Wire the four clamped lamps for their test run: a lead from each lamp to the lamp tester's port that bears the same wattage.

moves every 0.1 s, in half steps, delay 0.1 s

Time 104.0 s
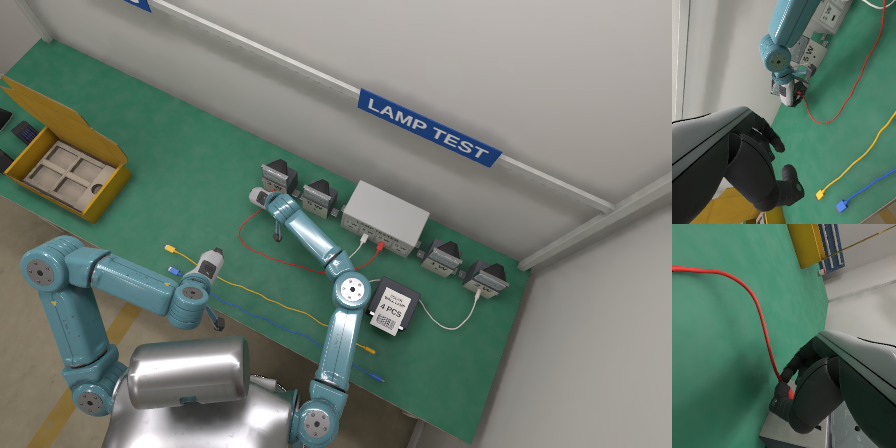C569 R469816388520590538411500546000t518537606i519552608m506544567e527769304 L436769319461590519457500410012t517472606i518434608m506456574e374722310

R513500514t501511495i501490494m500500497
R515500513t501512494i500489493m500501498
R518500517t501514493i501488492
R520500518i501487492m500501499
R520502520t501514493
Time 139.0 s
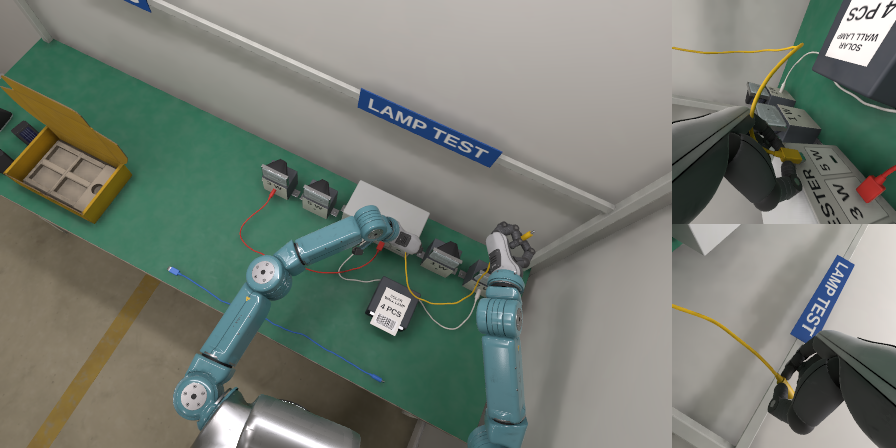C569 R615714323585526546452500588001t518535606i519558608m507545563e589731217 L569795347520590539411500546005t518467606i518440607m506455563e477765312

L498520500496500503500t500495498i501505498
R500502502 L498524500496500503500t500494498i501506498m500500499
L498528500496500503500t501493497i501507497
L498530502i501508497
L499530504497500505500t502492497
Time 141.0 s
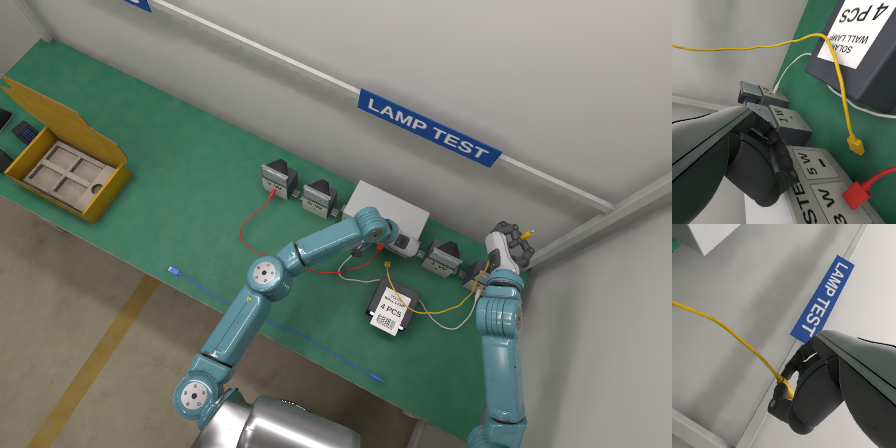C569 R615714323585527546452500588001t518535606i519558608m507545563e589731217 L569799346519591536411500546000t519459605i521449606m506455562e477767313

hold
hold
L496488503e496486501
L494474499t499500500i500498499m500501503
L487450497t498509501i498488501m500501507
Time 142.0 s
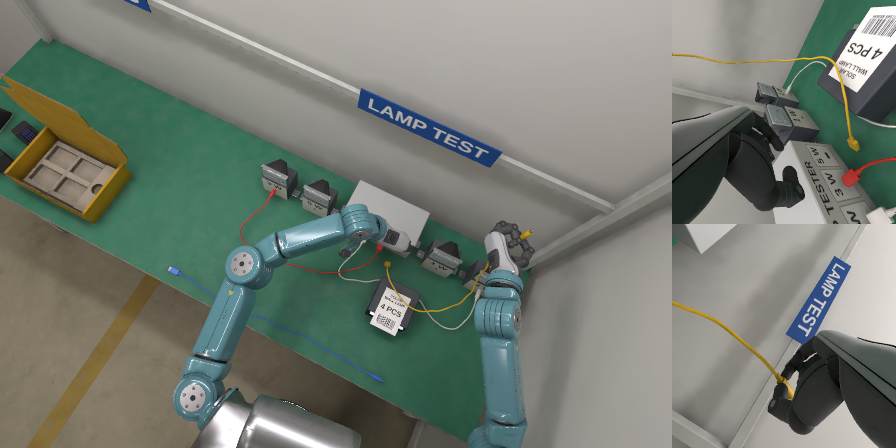C569 R612710322585523548451500587001t518535606i519558608m507545563e588730216 L553783344514591539406500533015t517474607i517432607m506457574e459759319

R473448489508496488500 L396494491500464500500
R467438486508494488500 L396494491500464500500
R462434485509494486500 L396494491500466502500
R462430483511494483500 L396492493498466502500
R462428485511494483500 L396492493498464500500
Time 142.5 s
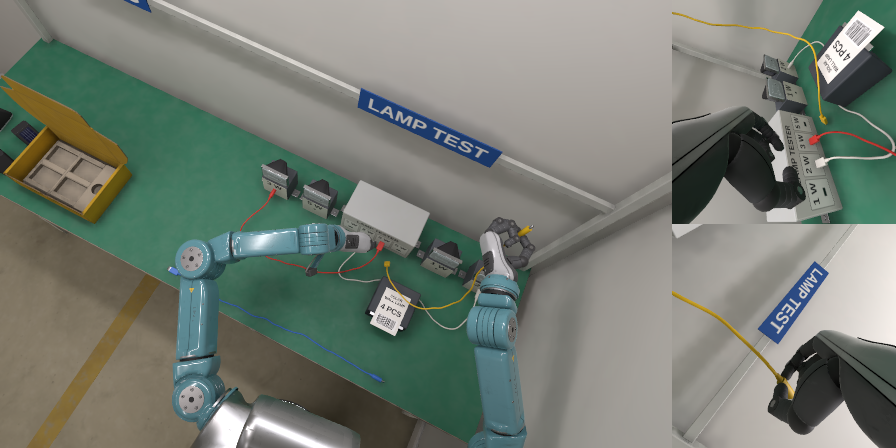C569 R604693319584509553447499585001t518535606i519558608m507545563e586725214 L525781342501591542400500502015t517474606i517432607m506457574e432757321

R460428486509492484500 L394492493500464500500
R460428484509492484500e480472490 L394492493500464502500
R461428481511492485500e481472488 L396492493500464502500
R465428479513492485500 L396492493500464502500
R465430477513490485500 L397492494500466500500
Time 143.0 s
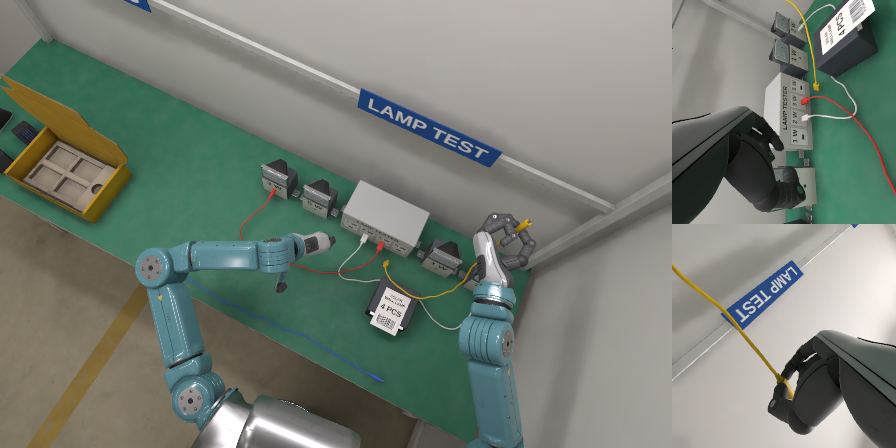C569 R594675315581493558442499581001t518535606i519558608m507545563e582719212 L499779341488590541404500473015t517474606i517432607m506457574e415757317

R466432474513488485500 L397492494500466500500
R467430470513486485500 L396492493500466502500
R470432465513486485500 L405492493500468502500
R470432463515484485500 L420494496498472502500
R472432463515484485500 L438496498498478502500
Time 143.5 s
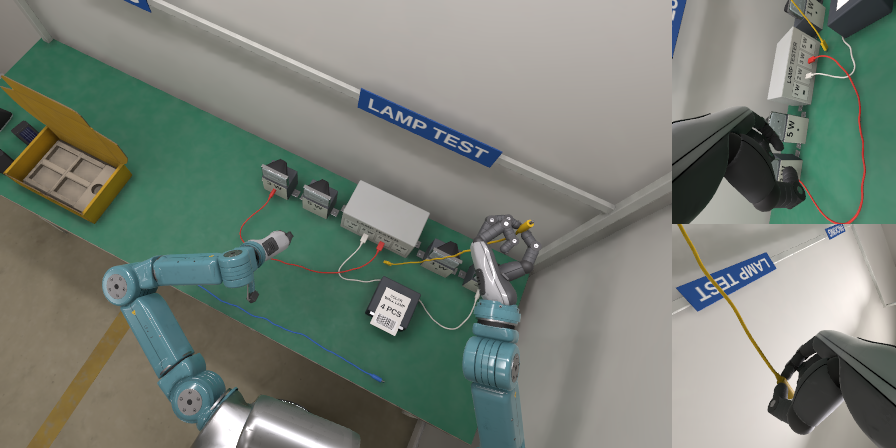C569 R584654306570473566431498572001t518535606i519558608m507545563e580715208 L470777339476590536418500443015t517474606i517432607m506457574e395760307

R472434463516484487500 L459496498500484500500
R472436463516484487500 L479498498500492500500
R472438465514484487500
R478442470512486487500 L500500500
R478450474512488489500
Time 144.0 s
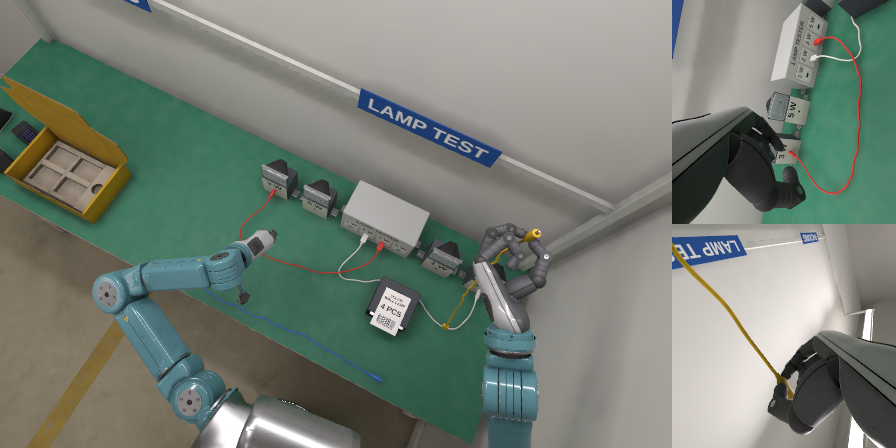C569 R577637297556457571421499562001t518535606i519558608m507545563e578712207 L465776338473590534422500438015t517474606i517432607m506457574e392760304

R483460479510490490500
R487470484507492493500
R492480489505496495500
R494486493504498497500
R497494496
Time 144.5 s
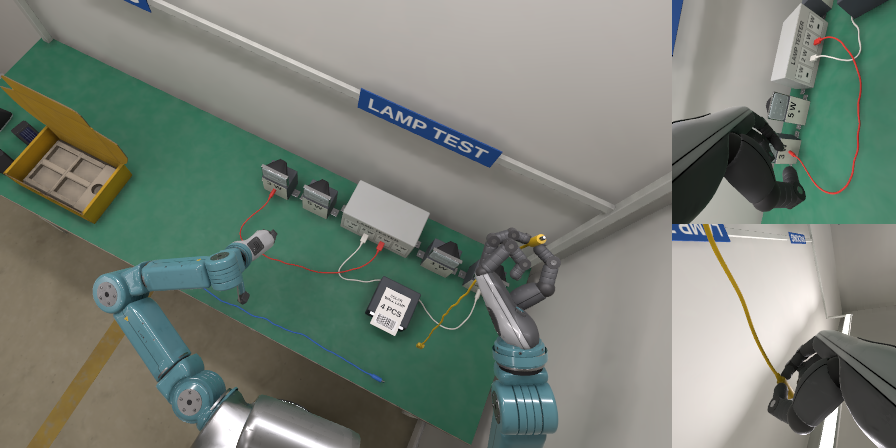C569 R573629293549450571418500557001t518535606i519558608m507545563e575711207 L465776338473590534422500438015t517474606i517432607m506457574e392760305

hold
hold
hold
hold
hold
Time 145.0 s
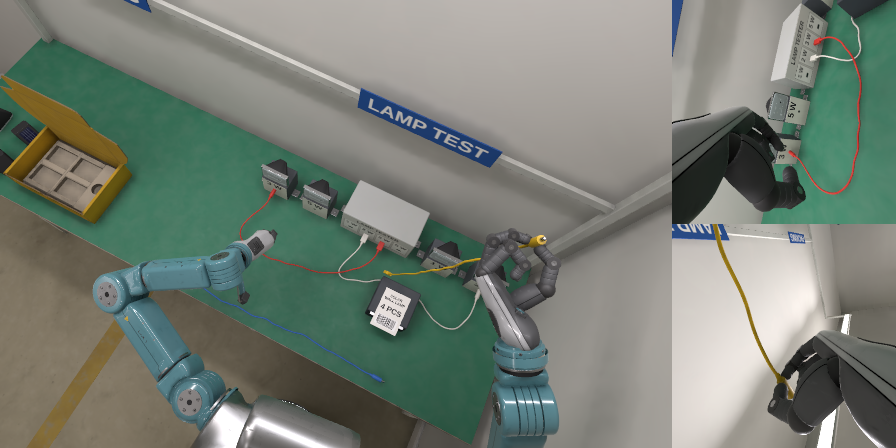C569 R573629293549449571418500557001t518535606i519558608m507545563e575711207 L465776338473590534422500438015t517474606i517432607m506457574e392760305

hold
R500498498
hold
hold
R500500500
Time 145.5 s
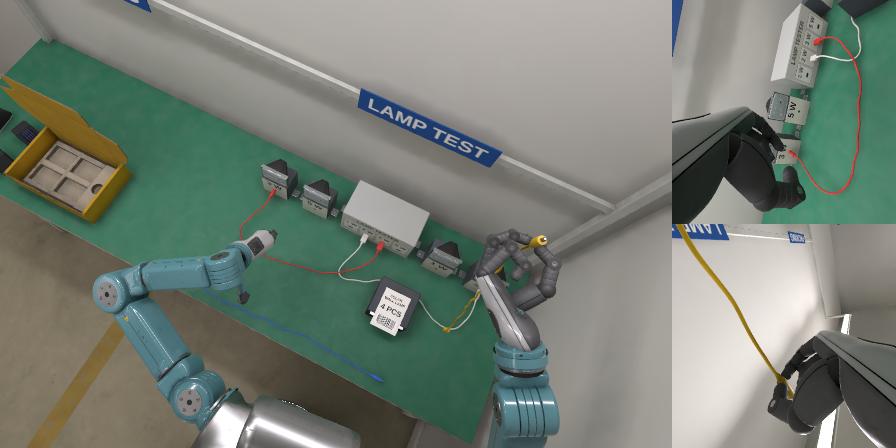C569 R573629293549450571418500557001t518535606i519558608m507545563e575711207 L465776338473590534422500438015t517474606i517432607m506457574e392760305

hold
hold
hold
hold
hold
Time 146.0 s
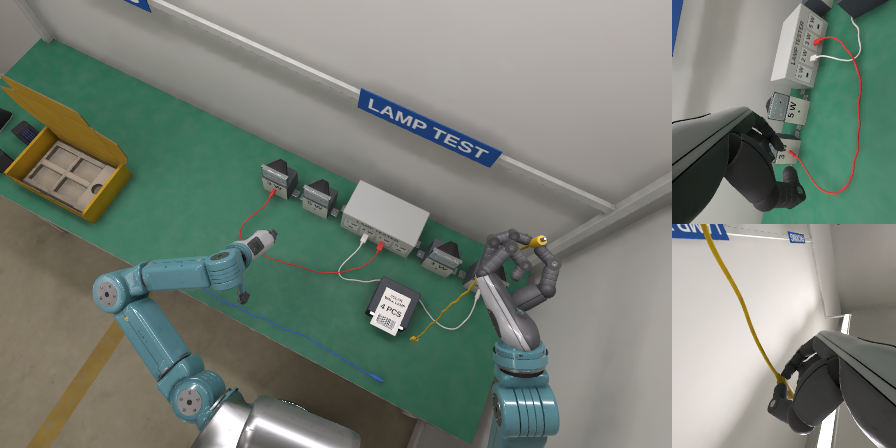C569 R573629293549449571418500557001t518535606i519558608m507545563e575711207 L465776338473590534422500438015t517474606i517432607m506457574e392760305

hold
hold
hold
hold
hold
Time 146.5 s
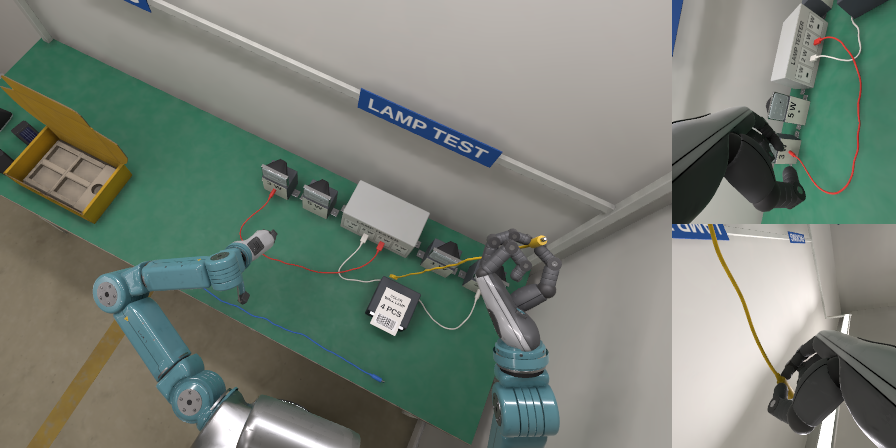C569 R573629293549449571418500557001t518535606i519558608m507545563e575711207 L465776338473590534422500438015t517474606i517432607m506457574e392760305

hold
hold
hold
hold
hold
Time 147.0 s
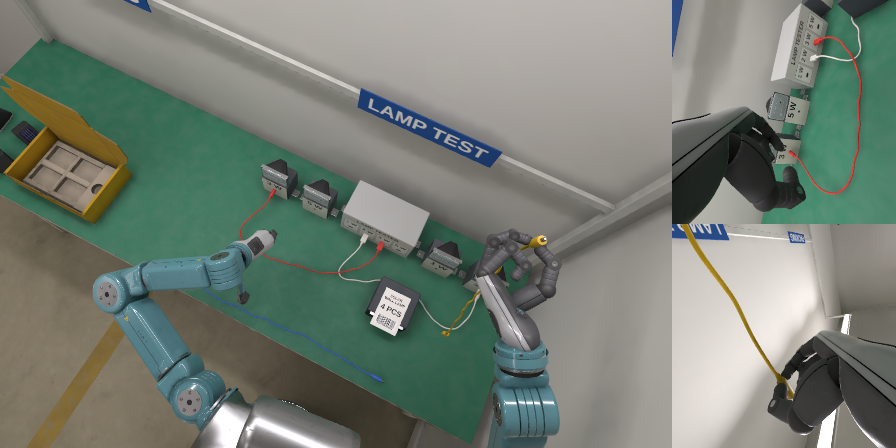C569 R573629293549449571418500557001t518535606i519558608m507545563e575711207 L465776338473590534422500438015t517474606i517432607m506457574e392760305

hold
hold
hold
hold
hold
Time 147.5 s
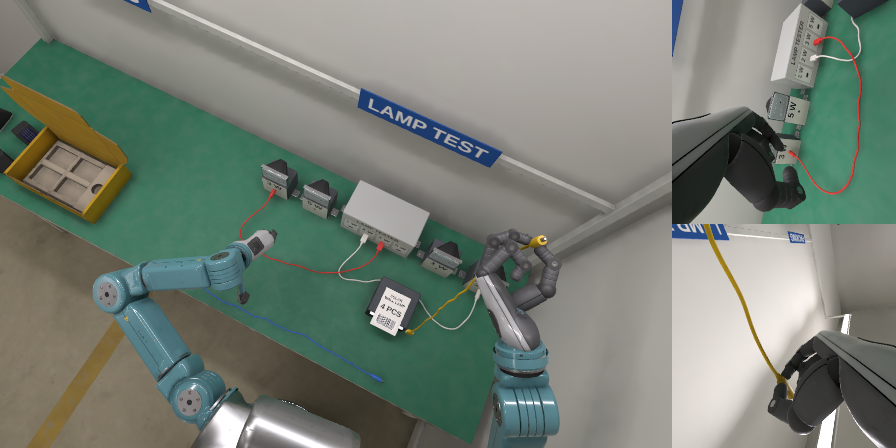C569 R573629293549449571418500557001t518535606i519558608m507545563e575711207 L465776338473590534422500438015t517474606i517432607m506457574e392760305

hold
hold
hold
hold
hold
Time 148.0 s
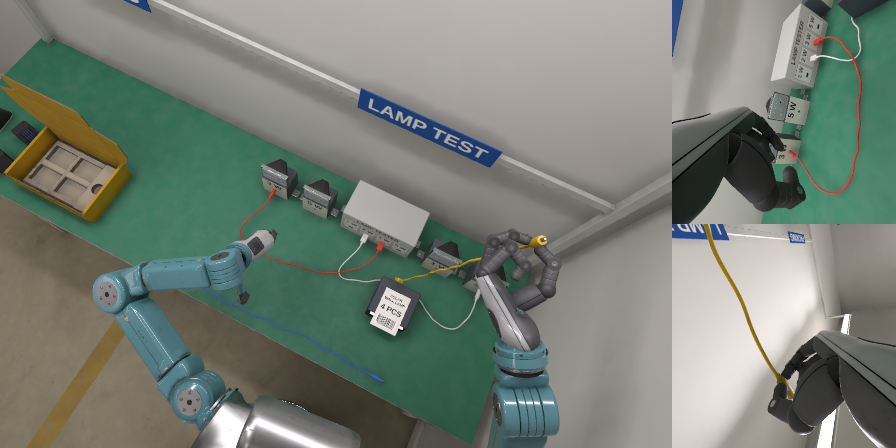C569 R573629293549449571418500557001t518535606i519558608m507545563e575711207 L465776338473590534422500438015t517474606i517432607m506457574e392760305

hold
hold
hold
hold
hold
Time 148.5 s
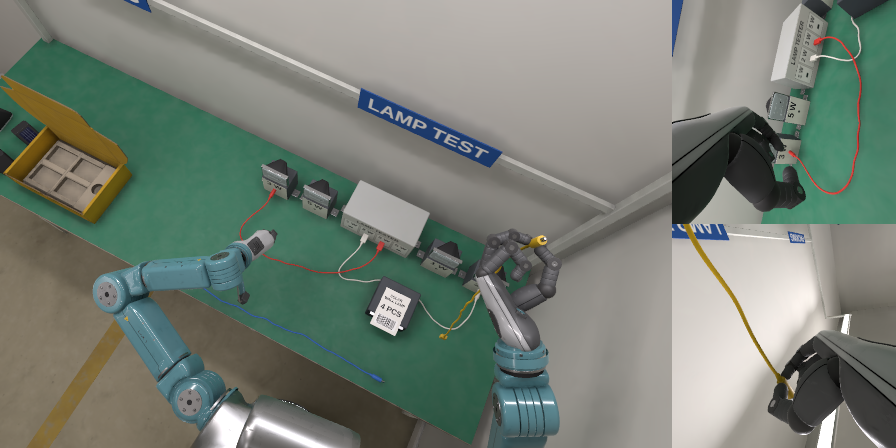C569 R573629293549449571418500557001t518535606i519558608m507545563e575711207 L465776338473590534422500438015t517474606i517432607m506457574e392760305

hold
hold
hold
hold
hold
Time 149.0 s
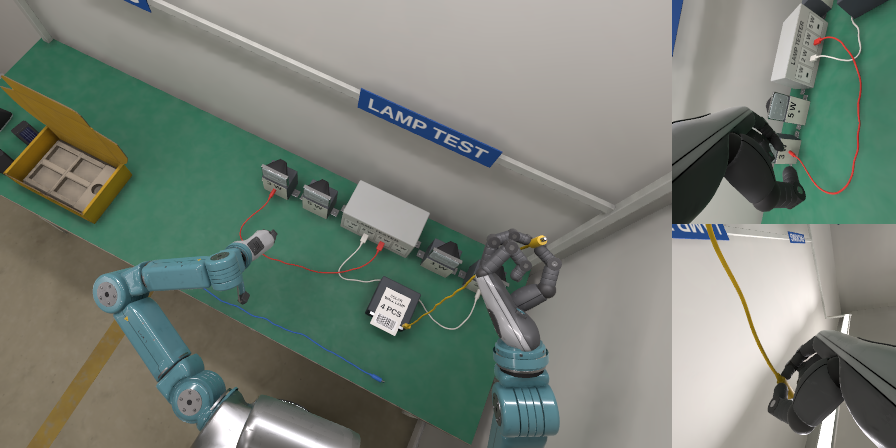C569 R573629293549449571418500557001t518535606i519558608m507545563e575711207 L465776338473590534422500438015t517474606i517432607m506457574e392760305

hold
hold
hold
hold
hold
